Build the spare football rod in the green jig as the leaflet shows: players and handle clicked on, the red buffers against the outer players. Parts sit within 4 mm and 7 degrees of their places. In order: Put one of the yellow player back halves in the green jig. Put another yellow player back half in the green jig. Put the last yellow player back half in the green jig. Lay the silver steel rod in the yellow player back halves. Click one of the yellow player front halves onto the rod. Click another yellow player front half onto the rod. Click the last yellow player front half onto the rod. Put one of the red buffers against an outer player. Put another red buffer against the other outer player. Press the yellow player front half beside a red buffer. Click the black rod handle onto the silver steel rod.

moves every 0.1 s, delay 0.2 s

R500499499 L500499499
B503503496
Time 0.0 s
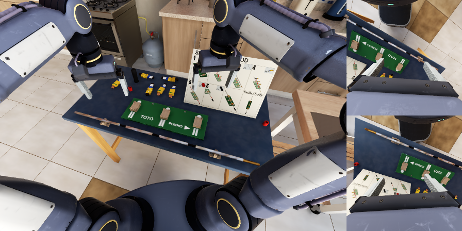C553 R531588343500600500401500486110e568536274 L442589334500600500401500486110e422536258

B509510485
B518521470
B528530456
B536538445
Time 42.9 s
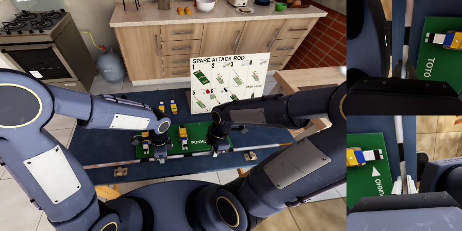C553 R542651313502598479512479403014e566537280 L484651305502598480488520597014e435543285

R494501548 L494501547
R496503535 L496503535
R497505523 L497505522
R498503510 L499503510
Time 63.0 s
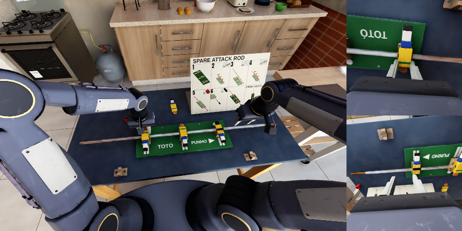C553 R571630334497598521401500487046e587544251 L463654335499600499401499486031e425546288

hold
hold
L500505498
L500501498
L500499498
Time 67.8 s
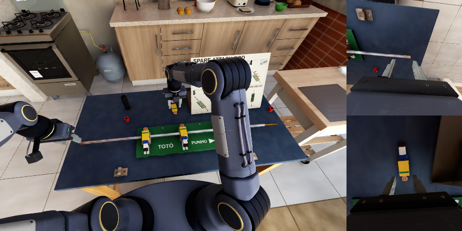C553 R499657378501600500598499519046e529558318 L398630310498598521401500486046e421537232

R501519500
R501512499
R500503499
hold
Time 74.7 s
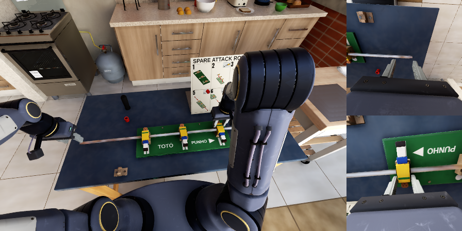C553 R555654346501600502401501488046e536540293 L400631313499599514400500496046e417537240

R504479497501500500500 L529519532477533506500
R512467491504499501500 L530520535476536509500
R520461484507499501500 L529519536477536512500
R524466480508500501500e533486449 L526516532482532513500
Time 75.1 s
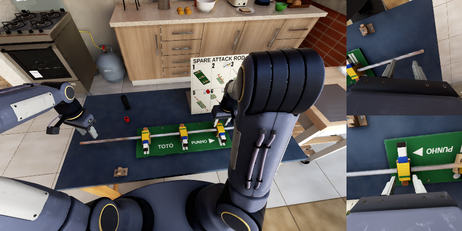C553 R556648345501600503401501488046e539536285 L411639325494599485408500538046e413543271

R522476482507500501500e525493457 L520513526487525512500
R520480482507499501500e511496465 L516511524490523512500
R518483484506499501500e498497472 L517512528490526515500
R515484487506500500500e491498479 L521514536489531519500
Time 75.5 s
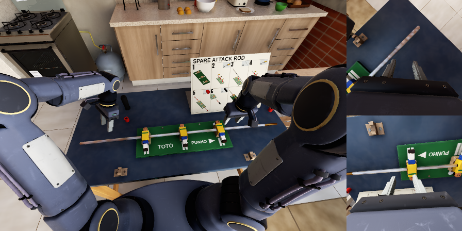C553 R565635339498599514401500487046e550532266 L420645339467589469432500574046e422553295

R511489491504500500500 L522515538490531520500
L519512534494527518500
L514509526497521514500
L510506518499516510500
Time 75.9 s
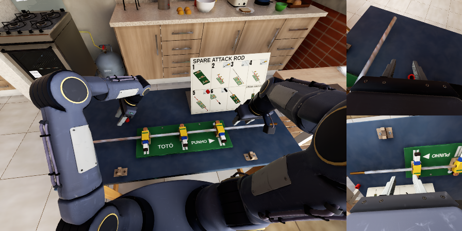C553 R571630334497598521401500486046e547532259 L429651353434572478468501595046e439565311

L505503509500509506500e509508506
Le502505503
L499500500
hold
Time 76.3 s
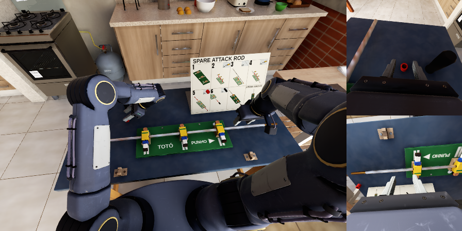C553 R571630334497598521401500486046e547532259 L432654360422561490488500599046e445569314

hold
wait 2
L498500499
hold
hold
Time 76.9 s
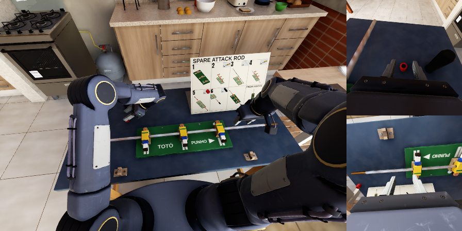C553 R571630334497598521401500486046e547532259 L432653360422562490488500599046e445568314

hold
L500509498
L500518498
L499522498
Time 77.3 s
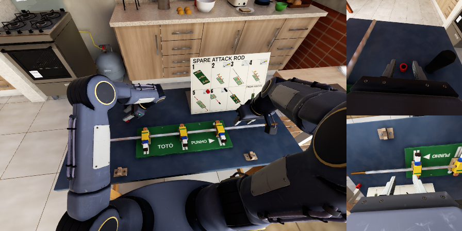C553 R571630334497598521401500486046e547532259 L432654360422562490488500599046e445569315

L499518499
L499511499
hold
hold
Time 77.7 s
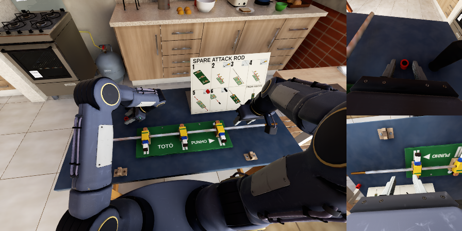C553 R571630334497598521401500486046e547532259 L432662360422562490488500599046e446573317

L500499499500500500460
L500500499500500500460
L500500499500500500460
L500499499500500500460
L500499499500500500470
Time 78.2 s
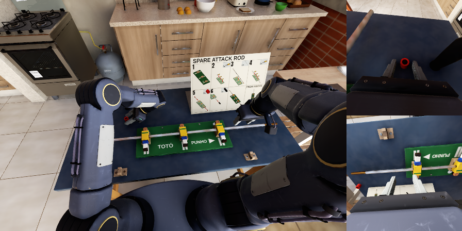C553 R571630334497598521401500486046e547532259 L432663360422562490488500599030e446573317

hold
R501500499499499500500 L499498499
R506502502497495499500 L499490499500500499500
R511505505494491499500 L497482498
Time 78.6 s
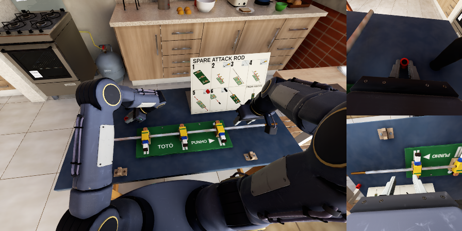C553 R571630334497598520401500486046e548532260 L432662360422562490488500599021e446573317

R513506506493489499500e551506511 L494482496501500496500
R513503505494489499500e572515500 L490487495501500494500
R513502506495490498500 L488489494501500492500
R513505507494489497500 L488489493501500492500
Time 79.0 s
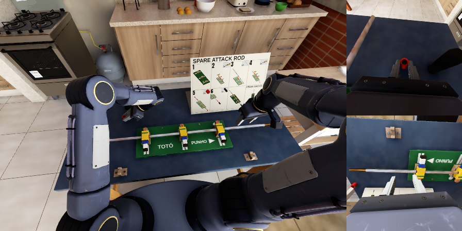C553 R576632337496599511404500472046e568535262 L430656359425566491488500599021e442567313

R514506507494490497500 L488490494501500492500
R521508511491484495500 L478491489501499486500
R536513519486473491500 L464491480502499475500
R547518525482464486500 L453492471504500468500
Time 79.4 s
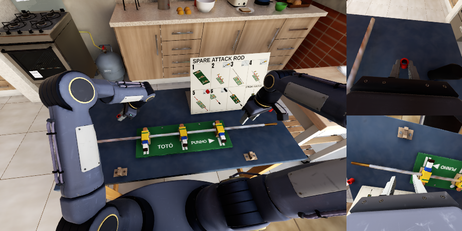C553 R583635341500600501411500455046e594548268 L423652356435576492487500599021e432560306

R553520530482459482500 L450496463504500464500
R556518533484458479500e516544549 L451499458504500462500
R558517535487458476500e514543538 L452500457504499462500
R558517536491458475500e512538525 L454500458505499463500
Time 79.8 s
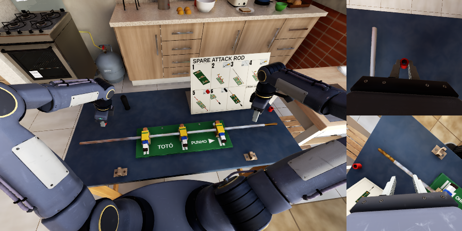C553 R604643354528595483448500415046e607568289 L404651341479598496488501599021e406550279

R558516539495458474500e513533512 L454499458505500464500
R555515539498459474500e516532501 L456500460505501464500
R548512535501464477500e516525493 L465507467505500466500
R537509529503471482500 L477515477504500470500
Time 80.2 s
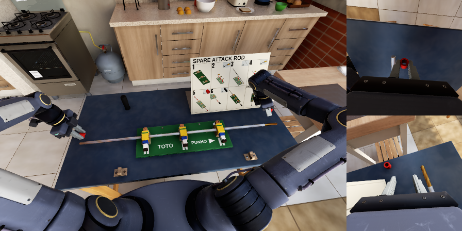C553 R628650370564577503505500400046e613584296 L385650325531595504487500599021e392553261

R525505520504479487500 L490518488502501479500
R517504513503485491500 L497517494501501486500
L501508498
R504500500
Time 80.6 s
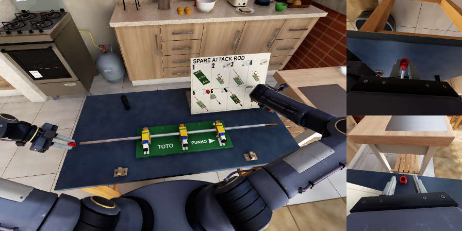C553 R640654380573562528536500407046e617588293 L380657318560580507488500599021e380566261

hold
hold
L500500499
hold
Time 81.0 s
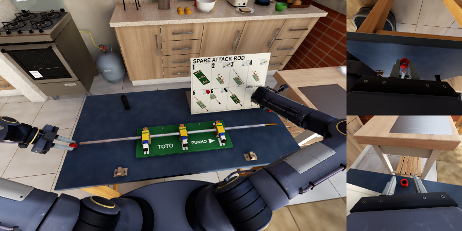C553 R641654380573562529538500407046e617588293 L380658318561579507488500599021e379566261

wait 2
R500508499
R500517500501500500500
R500521501e505520503
R500518500e507524501
R500511499e505517500
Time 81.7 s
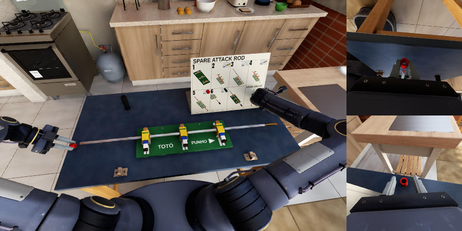C553 R640658381573561530538500407046e618593294 L380658318561579507488500599021e379566261

R500503499e502507500
R500500499
hold
R500499499500500500460
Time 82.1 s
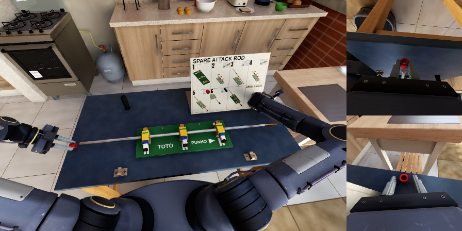C553 R640662381573561530538500407046e620597294 L380658318561579507488500599021e379566261

R500499499500500500460
R500499499500500500460
hold
R500499499500500500465
hold
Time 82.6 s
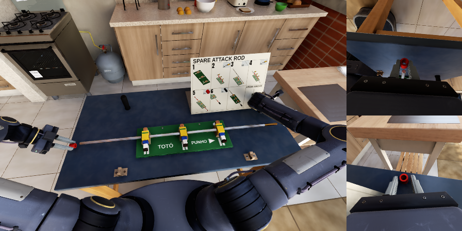C553 R640663381573561530538500407022e620597294 L380658318561579507488500599021e379566261

R500498499
R500491499500499501500
R500484497500499503500
R501481490498497514500
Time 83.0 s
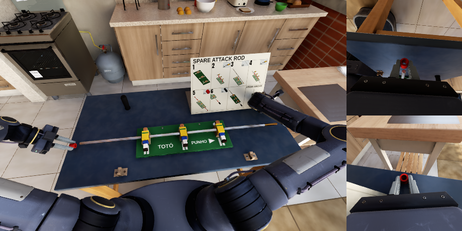C553 R640661380573562530538500408021e620596293 L380658318561579507488500599021e379566261

R501483483496495526500
R501490476495493536500
R499497473495493543500e514511462
R499500471496494547500
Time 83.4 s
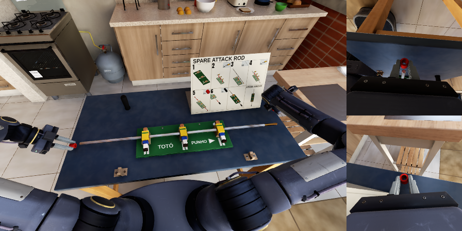C553 R641655374547583530542508410021e622590281 L380658318561579507488500599021e379566261

R498499470496495548500
R498497470497498548500
R498495470497500547500
R498496471496502544500
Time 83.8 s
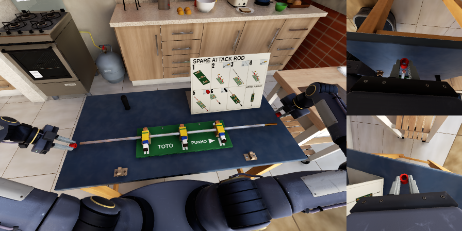C553 R640655362483595525534530411021e627602273 L379658318561579507488500599021e379566261

R499499475495503539500
R499507483496502526500
R498513491498501512500
R498509496
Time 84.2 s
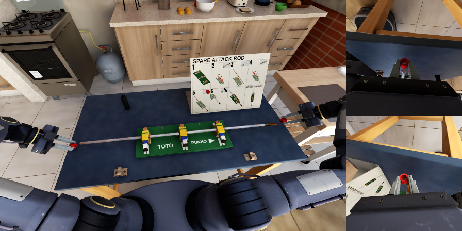C553 R640655353438575522513538408021e627614279 L379658318561579507488500599021e379566261

R499503498
R500500499500500500500
hold
hold
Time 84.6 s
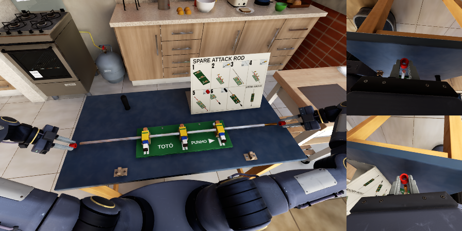C553 R640657352436573522511538408021e627616280 L379658318561579507488500599021e379566261

hold
hold
R494496498 L505496501
R489493496 L510493502
R488493495 L512492502
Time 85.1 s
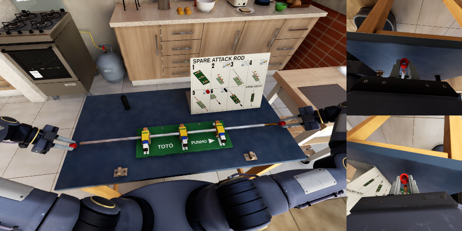C553 R639657352436573522511537408021e627616279 L380657319561579507488500599021e379566261

R489495496 L512494501
R490497497500500501500 L511497501
R490498498 L510499501
R491499498 L508499500
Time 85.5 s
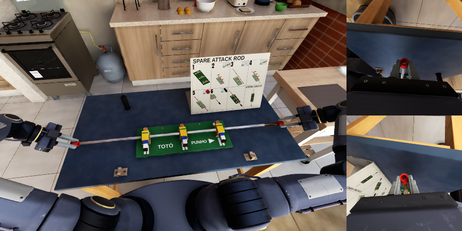C553 R634655351435573522511537408021e628615273 L385655320561579507488500599021e381563261

R491499498 L508499500
R491499498 L508499500
R492499498 L508499500
R495499499 L505499500
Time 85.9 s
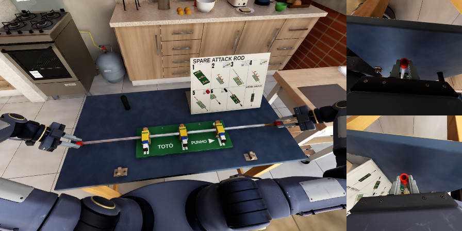C553 R631655350435573522511537408021e629615270 L389655320561579507488500599021e382562261

R498499499
hold
hold
R491499498 L509500500
R482499497 L519500501
